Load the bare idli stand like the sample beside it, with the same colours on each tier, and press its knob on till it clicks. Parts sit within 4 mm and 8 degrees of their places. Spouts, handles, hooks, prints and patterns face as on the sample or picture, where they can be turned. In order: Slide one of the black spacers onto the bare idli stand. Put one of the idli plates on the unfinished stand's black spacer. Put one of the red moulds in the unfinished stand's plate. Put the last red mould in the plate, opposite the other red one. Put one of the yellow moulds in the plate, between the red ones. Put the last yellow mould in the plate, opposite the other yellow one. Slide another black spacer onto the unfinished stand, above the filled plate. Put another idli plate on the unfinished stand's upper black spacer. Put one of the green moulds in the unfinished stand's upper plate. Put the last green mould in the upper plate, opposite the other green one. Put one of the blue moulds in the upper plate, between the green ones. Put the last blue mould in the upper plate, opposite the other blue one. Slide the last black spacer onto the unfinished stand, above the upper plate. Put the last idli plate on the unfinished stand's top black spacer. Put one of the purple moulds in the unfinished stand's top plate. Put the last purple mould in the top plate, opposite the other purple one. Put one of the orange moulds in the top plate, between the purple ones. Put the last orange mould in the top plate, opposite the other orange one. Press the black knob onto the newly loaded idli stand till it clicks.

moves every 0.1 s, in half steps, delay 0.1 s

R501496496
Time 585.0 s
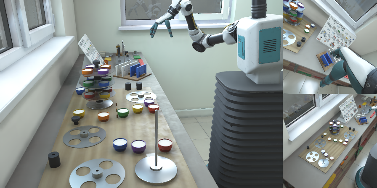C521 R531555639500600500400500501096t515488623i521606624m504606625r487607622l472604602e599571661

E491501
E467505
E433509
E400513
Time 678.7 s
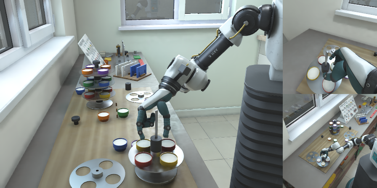C521 R508594409507587452401500484035t515512624i515581626m507543574r490540566l478539559e548584508

R462494520506488502500
R435502506506484502500
R408512489504478501500
R391526474501474498500
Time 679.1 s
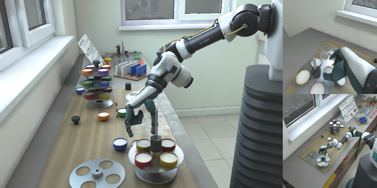C521 R498595412511589456403500475035t515512624i515581626m507543574r490540566l478539559e533560520

R392536463498472499500
R401550457494472498500
R411558457493472500500
R432558464493476500500
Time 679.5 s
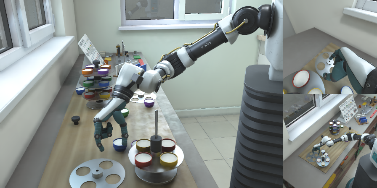C521 R476603406521588458410501457035t515512624i515581626m507543574r490540566l478539559e533568507

R455548473496482499500
R479530485497490500500
hold
hold
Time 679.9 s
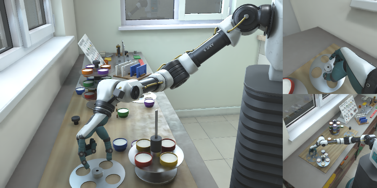C521 R467612401527587458415501447035t515512624i515581626m507544574r490540566l478539559e534573491

hold
R503498500
hold
hold
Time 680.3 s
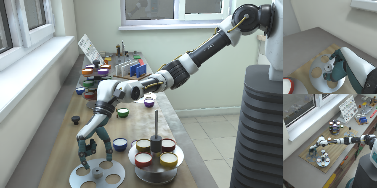C521 R468612401526587458415500447035t515512624i515581626m507544574r490540566l478539559e535573491

R500508497500498500500t500505500i500495500
R495518497
R495526497t500505500i500495500
R498526499t500504500i500494500
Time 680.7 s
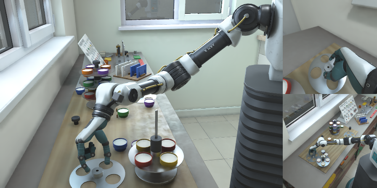C521 R467615400527587458415500447029t515517624i515577626m507544574r490540566l478539559e535574489

R503522500t500504500i500494500
R502512501t500504500i500494500
Rt500504500i500494500
R503498502500498500500t500504500i500494500
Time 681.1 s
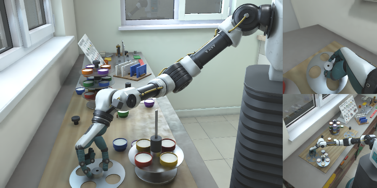C521 R466619400527587458415500447021t515521624i515570626m507543574r490540566l478539559e536575486

Rt500505500i500494500
Rt500503499i500495499
Rt501510498i502488497m500500498r500500498l501501499
Rt501518495i503482494m500500497r500500497l501500497
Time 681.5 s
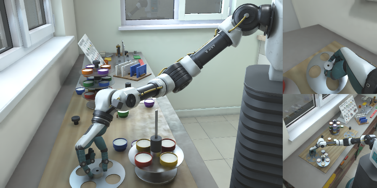C521 R466620400527587458416500446017t515523624i515566626m507543574r490540566l479539559e536575486

R503496500t502521494i503480493m500500497r500500497l501500497
Rt502522494i503480493m500500497r500500497
Rm500500497r500500497l501500497
R502488501m500500497r500500497
